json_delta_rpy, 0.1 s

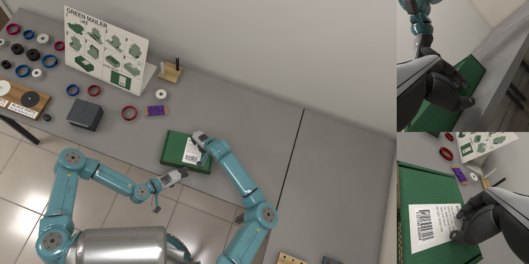R 586 -88 93, 0 0 -100, 71 70 0, 14, tips 15 26 125, 22 67 125, 5 44 113. L 447 -51 41, 38 -33 -86, -64 58 -51, 26, tips 16 -31 125, 21 -63 125, 1 -81 129. Base. Camera 145 -121 1381, 36 4 -93, 23 -97 5

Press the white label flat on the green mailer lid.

{"right": {"position": {"x": -5.3, "y": 1.1, "z": -2.9}, "grip": 0.24, "middle": {"middle_x": -0.5, "middle_y": 3.4, "middle_z": 1.5}}, "left": {"grip": 0.25, "middle": {"middle_x": 0.7, "middle_y": 3.7, "middle_z": 0.0}}}
